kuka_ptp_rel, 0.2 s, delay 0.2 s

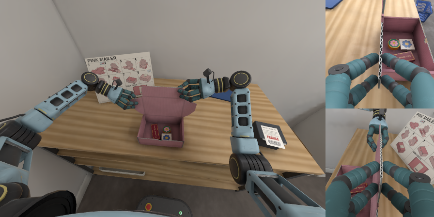R joints 40 3 -5 85 77 -96 24, 539 -18 1062, 1 94 -34, 99 5 15, 0, tips 19 -7 131, 19 9 132, -19 7 132, -19 -9 132. L joints 52 57 -52 80 123 -74 14, 530 218 965, 6 -82 -58, -100 -9 2, 1, tips 19 9 131, 19 -8 131, -19 -9 131, -19 9 131. Torso joints 697. Base. Head 8 48. Camera 133 12 1395, 66 9 -75, 14 -99 0

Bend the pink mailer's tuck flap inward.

R: PTP_REL {A1 -6.53, A2 0.18, A3 0.36, A4 5.48, A5 0.05, A6 5.75, A7 -16.73}
R: GRIP(0.0)
R: SET_thumb({thumb_x 0.0, thumb_y 3.0, thumb_z -2.9})
R: SET_index({index_x 0.0, index_y -4.7, index_z -6.0})
R: SET_middle({middle_x 0.0, middle_y -4.4, middle_z -5.2})
R: SET_ring({ring_x 0.0, ring_y 5.1, ring_z -6.3})
L: PTP_REL {A1 0.07, A2 -0.15, A3 -0.03, A4 -0.25, A5 -0.03, A6 -0.09, A7 -0.06}
L: GRIP(0.1)
L: SET_thumb({thumb_x 0.0, thumb_y -16.4, thumb_z -11.2})
L: SET_index({index_x 0.0, index_y 20.6, index_z -19.3})
L: SET_middle({middle_x 0.0, middle_y 22.0, middle_z -18.9})
L: SET_ring({ring_x 0.0, ring_y -21.0, ring_z -18.8})
